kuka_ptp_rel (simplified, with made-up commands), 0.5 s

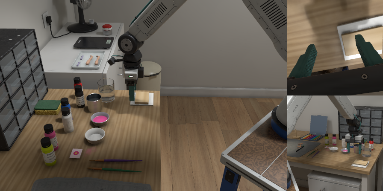R joints -24 37 101 0 42 -20, 796 214 822, 0 0 -100, 70 -71 1, 70. Camera 66 821 1407, 62 -57 -53, -68 -74 0

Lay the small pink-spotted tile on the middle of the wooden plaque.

PTP_REL {A1 -10.71, A2 2.30, A3 -6.25, A4 -0.02, A5 3.97, A6 10.71}
GRIP(66.9)
